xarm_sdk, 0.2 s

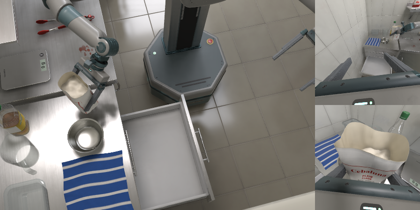R 476 -674 1041, 40 -64 -66, -84 -54 0, 113. L 662 74 1297, 30 -82 -48, -93 -36 4, 128. Camera 1046 -505 2319, -34 10 -93, 24 97 2
right.set_servo_cartesian([475.8, -673.6, 1041.0, 179.7, -48.8, -57.2])
right.set_gripper_position(751)
left.set_servo_cartesian([662.1, 73.7, 1297.2, 175.0, -61.0, -64.4])
left.set_gripper_position(850)

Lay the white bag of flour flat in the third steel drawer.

right.set_servo_cartesian([514.3, -612.2, 1048.4, 180.0, -42.6, -46.0])
right.set_gripper_position(683)
left.set_servo_cartesian([661.5, 74.4, 1297.4, 175.1, -61.1, -64.5])
